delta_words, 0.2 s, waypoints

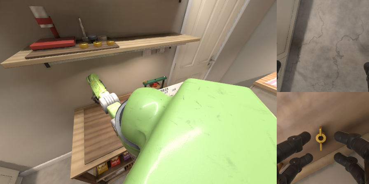R -348 644 598, 0 100 0, -99 0 13, 32, tips 19 -24 147, 18 24 147, -18 25 147, -18 -24 147. L -542 606 -468, -27 96 3, 74 19 65, 126, tips 18 74 147, 18 -74 147, -18 -74 147, -18 74 147. Base. Head -71 41. Camera 1562, 0 66 75, 100 0 0

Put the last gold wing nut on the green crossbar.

R right 5 down 33 away 1 ccw 1 open 1i500500500m500500500r500500500 L right 0 tipaway 0 B500500500 E501500
